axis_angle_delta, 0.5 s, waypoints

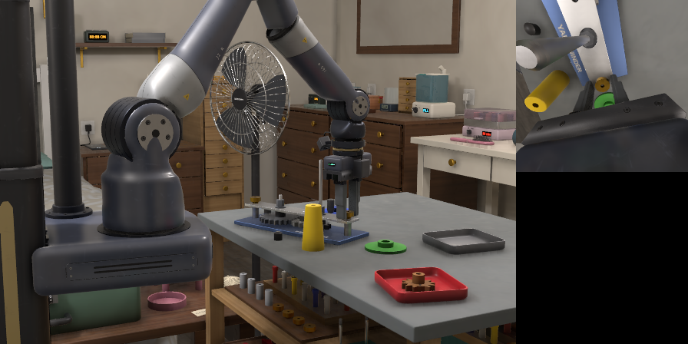R 507 116 62, 1 0 -100, 86 51 0, 33. Base. Camera -139 -1289 389, 30 94 -16, 95 -30 -1

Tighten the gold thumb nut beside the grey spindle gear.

position: 0.0 0.0 0.0; rotation: -0.01 -0.01 1.00 41.0; gripper: 0.0
